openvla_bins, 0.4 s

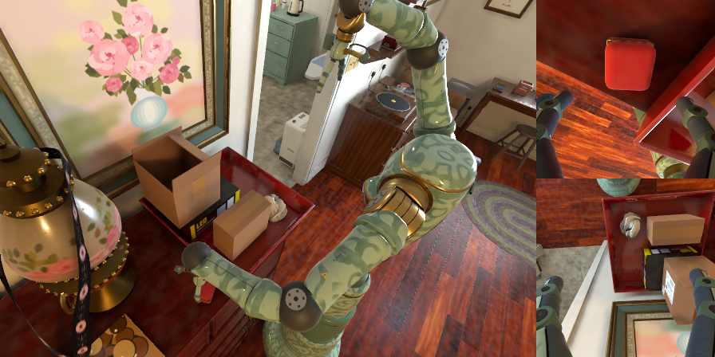R 147 -227 637, -13 68 72, -63 50 -59, 83, tips 0 -50 96, 0 49 97. L -176 291 739, -8 66 75, 19 -73 66, 71, tips 0 41 97, 0 -41 97. Camera 842, 13 -68 -72

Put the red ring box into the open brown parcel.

128 128 128 128 128 128 255 128 128 128 128 128 128 121 149 151 128 128 128 220 128 128 128 128 128 128
